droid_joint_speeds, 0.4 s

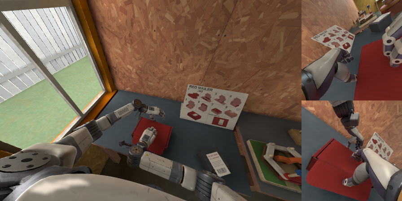R joints 26 -3 -87 88 -32 -97 91, 410 123 85, 36 -5 -93, 92 -14 36, 80, tips 16 -2 124, 21 93 125, 4 93 125, -13 94 122, -28 95 107. L joints 36 28 -48 65 104 -51 -74, 572 89 75, 4 -37 -93, -30 88 -37, 52, tips 15 -13 125, 21 -80 126, 4 -80 125, -13 -81 122, -27 -83 109. Torso joints 836. Camera 126 23 749, 67 20 -72, 28 -96 0

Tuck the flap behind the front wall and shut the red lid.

[0.05, 0.00, 0.10, 0.13, 0.07, -0.08, -0.13, 0.24, -0.002, 0.002, 0.002, 0.000, 0.000, 0.000, 0.000, 0.000, 0.000, 0.000, 0.000, 0.000, 0.000, 0.000, 0.000, 0.00, 0.00, 0.00, 0.00, 0.00, 0.00, 0.00, 0.43, 0.000, 0.000, 0.000, 0.000, 0.000, 0.000, 0.000, 0.000, 0.000, 0.000, 0.000, 0.000, 0.000, 0.000, 0.000, 0.000]
